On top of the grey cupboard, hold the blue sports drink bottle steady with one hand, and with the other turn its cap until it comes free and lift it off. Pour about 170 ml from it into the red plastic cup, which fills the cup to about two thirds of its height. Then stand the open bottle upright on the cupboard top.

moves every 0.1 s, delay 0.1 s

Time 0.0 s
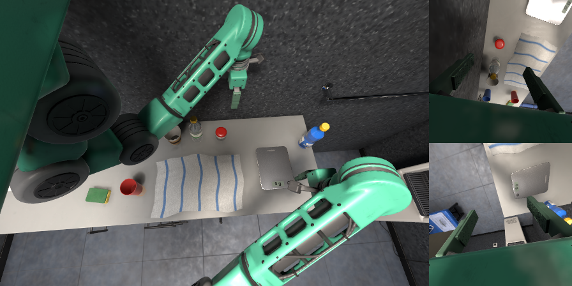C568 R566641263500600500493500600104e495605207 L516640355500600500507500400104e448605295 E586569

hold
B500498504
B500492516
B500484532
B501477546
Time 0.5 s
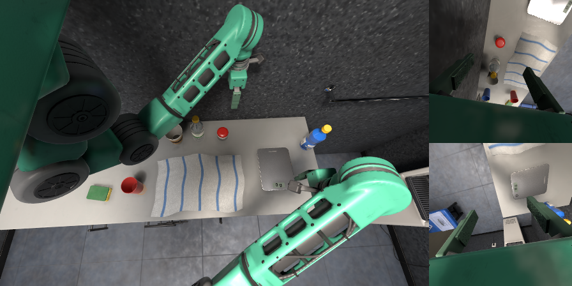C569 R564642261500600500492500600104e493606205 L514641353500600500508500400104e447606294 E586569

B502471557
B502467566
B502465572
B502465572
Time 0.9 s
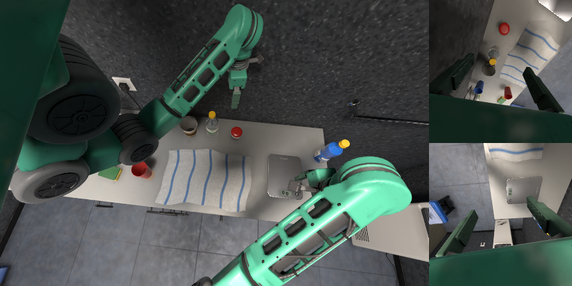C569 R565641261500600500490500599104e494604204 L512639351500600500510500401104e448604292 E586569

B502466568
B502470561
B501475550
B501482537
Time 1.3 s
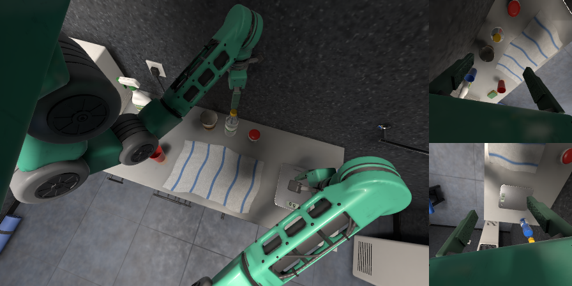C569 R561641255500600500491500600104e490605199 L510640346500600500509500400104e444605287 E586569

B500490522
B500497508
B501500505
B502501511
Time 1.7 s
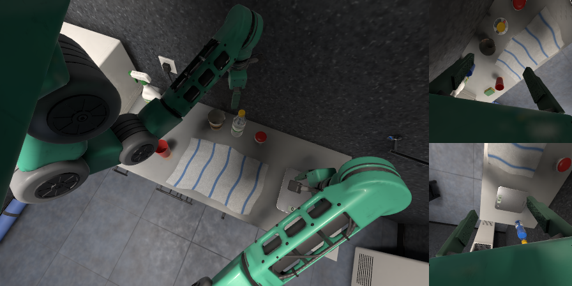C569 R567642262500600500493500600104e496605205 L517640353500600500508500400104e450605293 E586569

B502501521
B503501529
B504501536
B505501543
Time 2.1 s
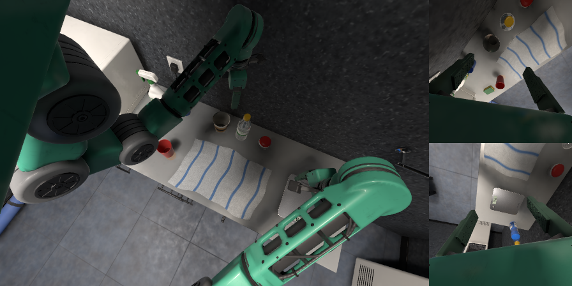C569 R567642264500600500492500600104e495606207 L517640355500600500508500400104e450605295 E586569

B506501550
B506501556
B507502561
B508502566
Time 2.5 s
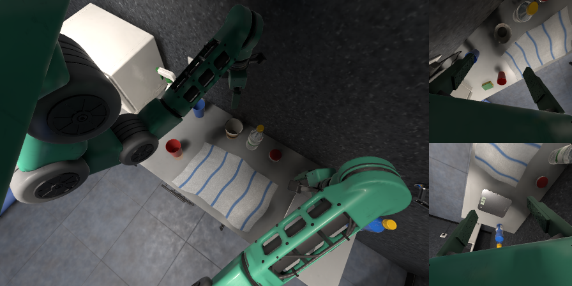C569 R564645262500600500491500600104e493609204 L513644353500600500509500400104e447609292 E586569

B508503570
B507504575
B506506579
B506506581
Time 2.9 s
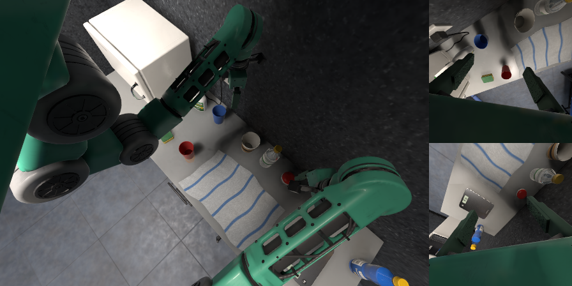C568 R567639266500600500491500600104e496603206 L516637356500600500510500400104e451603295 E586569

B507506583
B508505584
B509505585
B509504583
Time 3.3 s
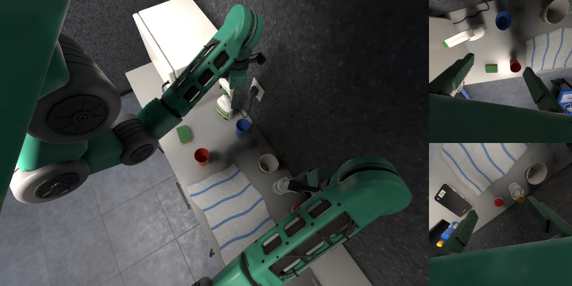C569 R565643263500600500491500600104e493607204 L514642354500600500509500400104e448607293 E586569

B509504582
B509503582
B509503580
B509502576
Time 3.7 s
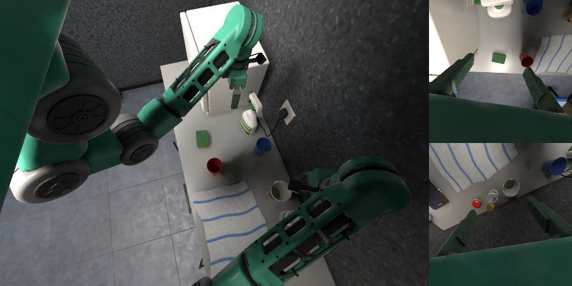C568 R566641268500600500490500599104e495605208 L514640358500600500510500401104e449605296 E586569

B508502571
B508502568
B507502563
B507502558
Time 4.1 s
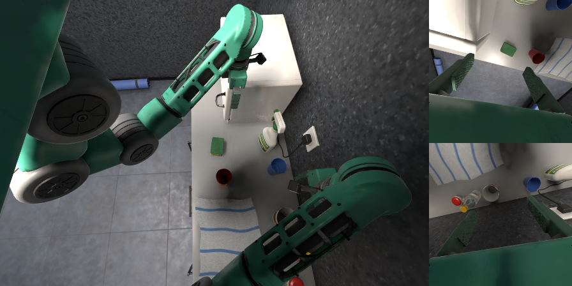C569 R568642264500600500489500599104e498606204 L515641354500600500511500401104e450606292 E586569

B506502551
B505502544
B504501537
B503501531
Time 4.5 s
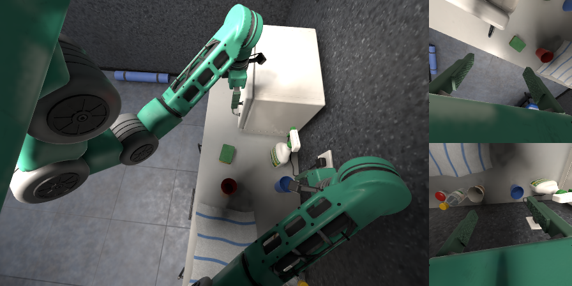C569 R567640266500600500491500600104e496604208 L516638357500600500509500400104e450604296 E586569

B503501524
B502500515
B501500508
hold
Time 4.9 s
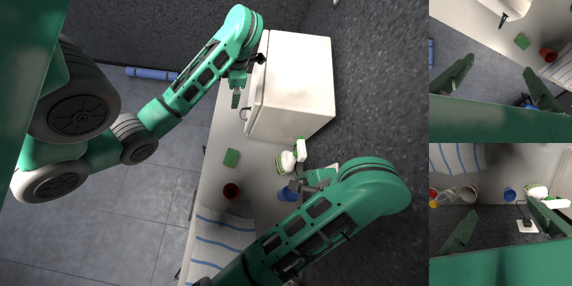C569 R566643261500600500493500600104e494606205 L516641353500600500507500400104e448606293 E586569

hold
hold
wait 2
R500501500 L500501500
R500506500e500506500 L500506500e500506500
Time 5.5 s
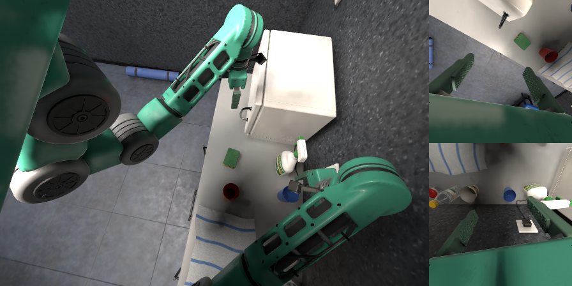C569 R566643261500600500493500600104e494606205 L516641353500600500507500400104e448606293 E586569

R500514500e500514500 L500514500e500514500
R500522500e500521500 L500522500e500521500
R500527500e500525500 L500526500e500525500
R500528500e499526500 L500527500e500526500
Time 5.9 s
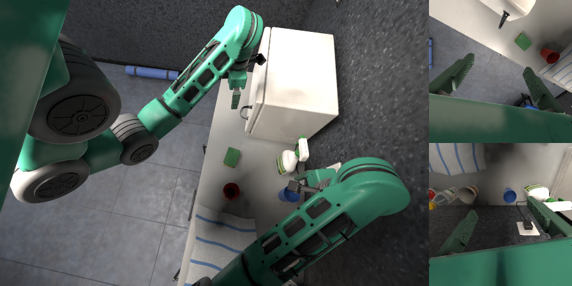C569 R565642259500600500494500600104e493605204 L517640352500600500506500400104e448605293 E586569

R500526500e499525500 L500526500e500525500
R500522500e500523500 L500523500e500523500
R500515500e501519501 L500516500e501519501
hold
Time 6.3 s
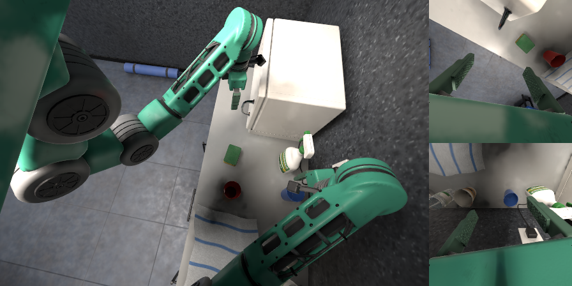C569 R566645259500600500493500600104e494608203 L517644351500600500507500400104e448608292 E586569

hold
hold
hold
hold
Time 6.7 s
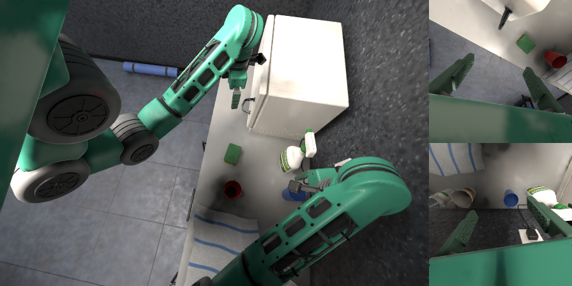C570 R566642260500600500492500600104e496606203 L516641351500600500508500400104e449606291 E586569

hold
E492500
E474500
E448500
E418499
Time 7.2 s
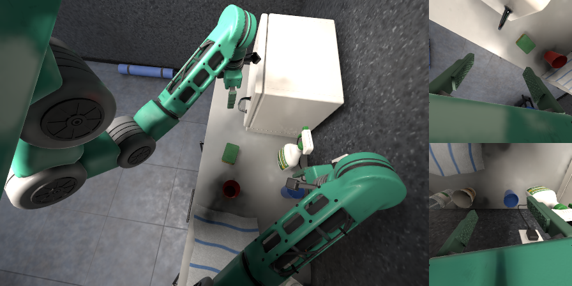C570 R565642262500600500488500599104e497606203 L512641352500600500512500401104e447606290 E583569

E391499
E367499
E348499
E336499
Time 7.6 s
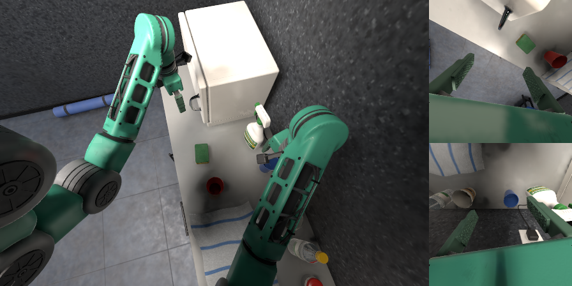C568 R546642293500600500450500587104e506605212 L462640354500600500550500413104e426605272 E556569

E330499
E331499
E339499
E354499
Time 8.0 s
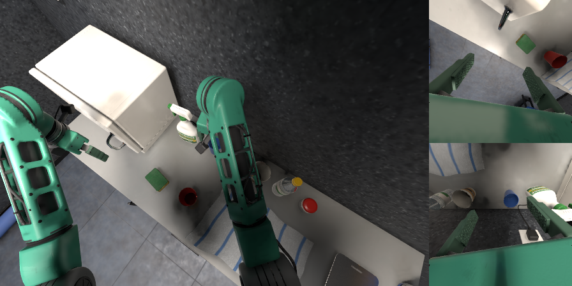C568 R502642305500600500406500533104e525606217 L399641296500600500594500467104e426606210 E514568

E374499
E399499
E428499
hold
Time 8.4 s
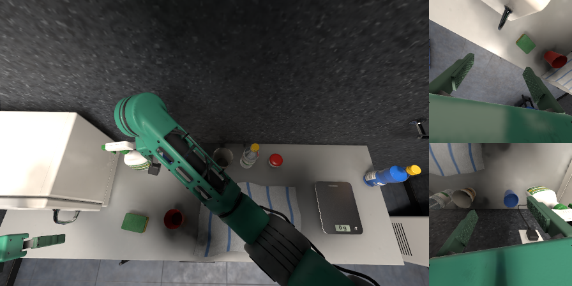C568 R458638297500600500403500477104e525602236 L376637233500600500597500523104e446602176 E484568

hold
hold
hold
hold
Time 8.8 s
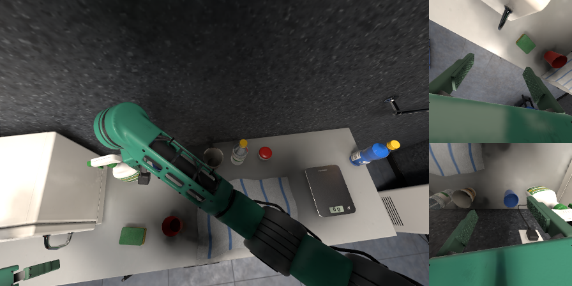C567 R458640292500600500407500463104e533604241 L386639217500600500593500537104e463604170 E478568

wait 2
R512499502502500498500 L511501503500501500460
R526498504505499495500 L523503507500503500460e512508493
R542496506508499492500 L535505510500509500460
R551495507509498490500 L539506511500515500500
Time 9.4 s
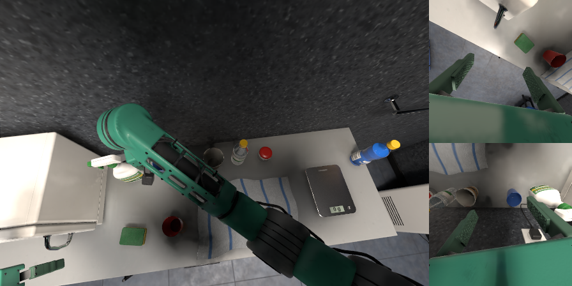C567 R463640292503600503407504462104e536605240 L390639218500600500593500536104e466605169 E478568

R558493508510497488500 L538505511500519500500
R561494508509497486500 L532504509500519499500
R562493508508497485500 L527503508500520499500
R562493509507497484500 L525502508500520500500
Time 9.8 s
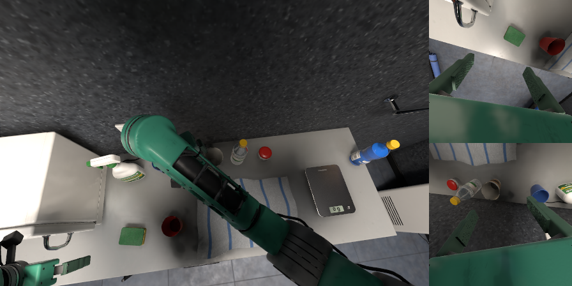C567 R485637295518597516411523461104e547606233 L405641222500600500599500513104e473606163 E478568

R563495508506496483500 L525503507500520500460e506503489
R564496507504496482500e516497490 L524502507500520500463e505504490
R563497507503495482500 L523502507500520500500e503505491
R562498507502495482500 L524502508500520500500e502504490
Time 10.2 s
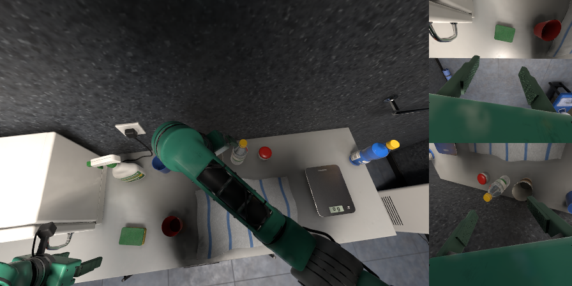C567 R510635298537589525421545459104e558605226 L415642225500600500599500485077e476607158 E478568

R564500506501495481500 L525502507500520499500e501503490
R563501506500495481500e525493482 L525502507500520499500e500505491
R563503506498495481500e523498482 L524502507500520500500
R562504505496495482500e520503483 L524502507500520500500
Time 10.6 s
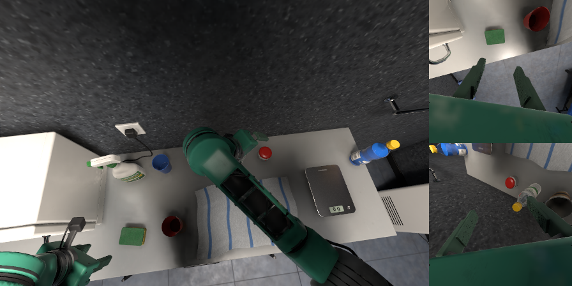C567 R535635301556577530437563455104e568606219 L425643228500600500591500457058e476609154 E478568

R560506505495495482500e518507483 L524502507500520500500
R560507505495495482500e517504482 L524500508500520500500e496501493
R560510505493495482500 L524501507500520500500e495502494
R558512505492495482500 L524501507500519499500
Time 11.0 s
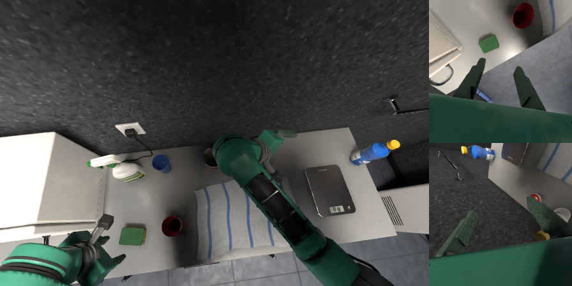C567 R560637303571563530458573447104e576607212 L435643231499600500575500434058e475609151 E478568

R557513505491494483500 L524500507500519499500
R557515504490494483500e506504489 L524500507500520500500e493504497
R556517504489495484500 L524501507500520500500
R556519504488495485500 L524501508500520500500
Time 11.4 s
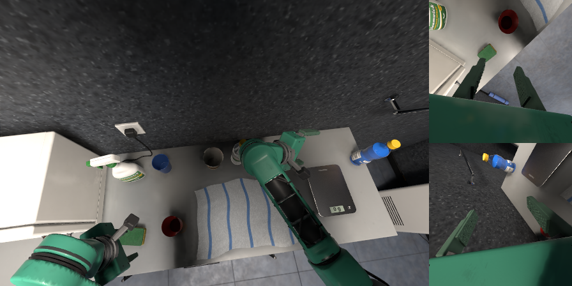C567 R583641305582549529480573435104e580608206 L444643234500600500554500416058e473609149 E478568

R555520504488495486500 L524500508500520499500
R555521504487495486500 L525500507500520499500
R553522505486494486500 L525500507500520500500
R552524505485495487500 L524500507500520500500
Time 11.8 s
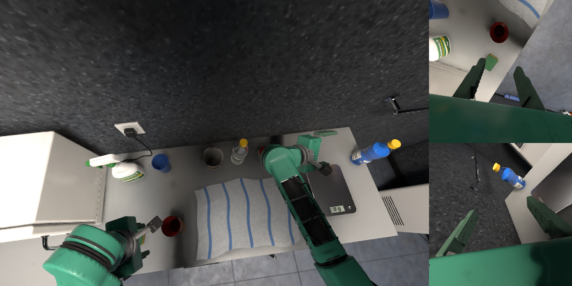C568 R601650307589536527498563422104e575612202 L450645237500600500528500404058e465611149 E478568

R552525505485495488500 L524500507500520500500
R551525505485495489500 L524499508500520499500
R550527504484495489500 L524499508500520499500
R550528505484495490500 L524499507500520500500
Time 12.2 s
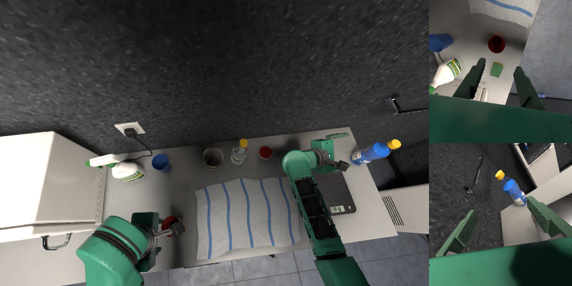C568 R622660309593526527514544411104e572616202 L460645240500600500499500400058e462611150 E478568

R550528505483495491500 L524499507501520500500
R549528505483495491500 L524499507500520500500
R546528504484495492500 L524499507500520499500
R542525505485496494500 L524499508500520499500
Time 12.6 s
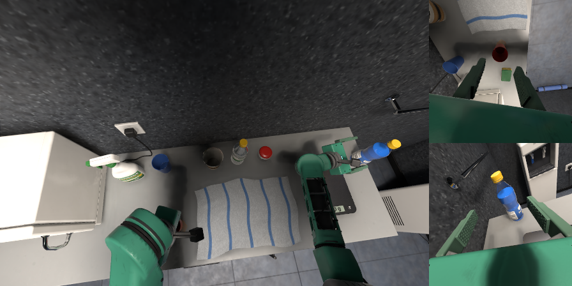C568 R642671311594519528524520405104e570620208 L469645243499600500471500404058e460610154 E478568

R532519504488497496500 L524499507500519500500
R523514503492498497500 L524498508500520500500
R512508501496498498500 L524498507500520500500
L524498507500520499500
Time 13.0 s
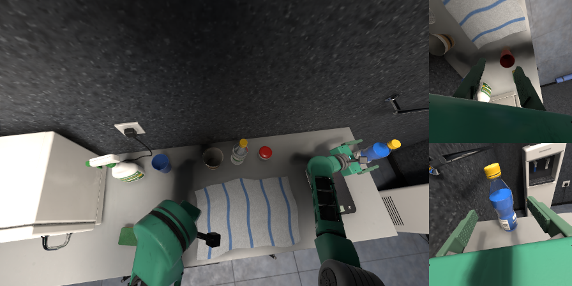C568 R656679312594517529529501404104e572622215 L479644246500600500446500416058e459609158 E478568

L524498507500520499500
L524498507500520500500
R500500501 L524498507500520500500
L525497507500520500500
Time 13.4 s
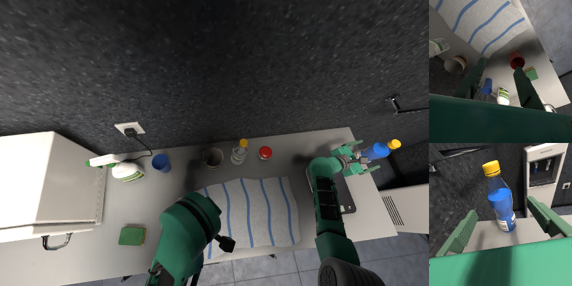C568 R657680312594517530530500405104e572622215 L489643249500600500424499435058e460608164 E478568

L524497508500520499500
L525497508501520499500
L527497508500520499500
L530496508500519500500
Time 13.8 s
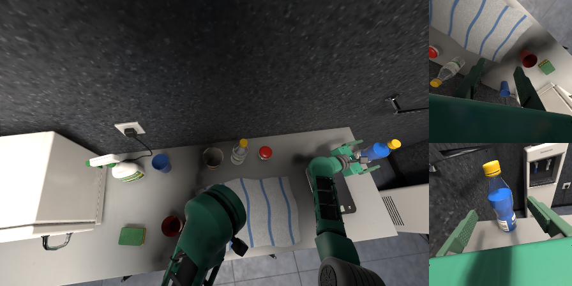C568 R657680312594517530530500405104e572622215 L499642252500600500409500459058e462607170 E478568

L535495511500517500500
L539495511501515500500
L534495510501510499500
L524496507500505499500
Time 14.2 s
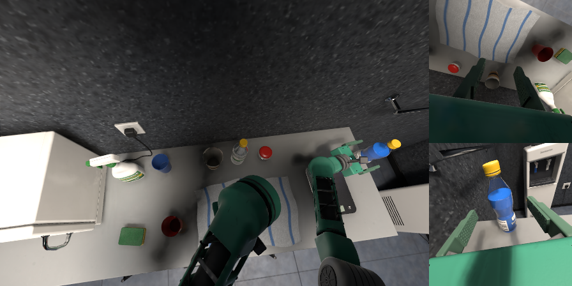C568 R657680312594517530530500405104e572622215 L513641256499600500402499482058e467605178 E478568

L513498504
hold
hold
hold
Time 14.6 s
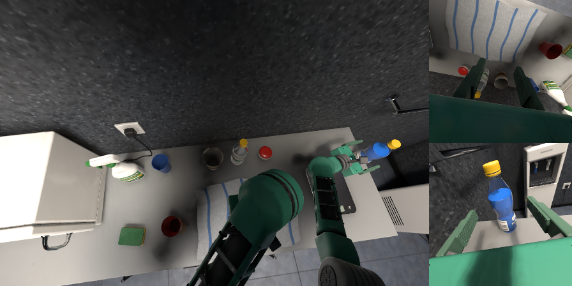C568 R657680312594517530530500405104e572622215 L520640258500600500401500487058e470604182 E478568

hold
R507508502500500500482
R515517505
R527525509
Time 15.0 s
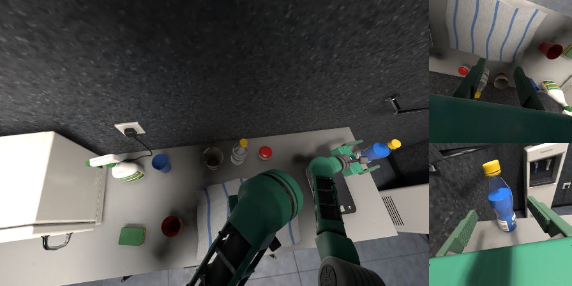C568 R658681313594517530530500405104e572623216 L519640258500600500401500487058e470604182 E478568

R534527513
R537525513
R535518511499500501460
R528512508499500501460
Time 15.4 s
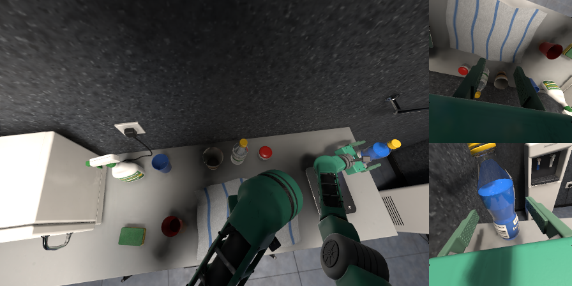C568 R670691317594516529530500405095e578625229 L520639258500600500401500487058e470604182 E478568

R520507506500500501465
R510504503
hold
hold
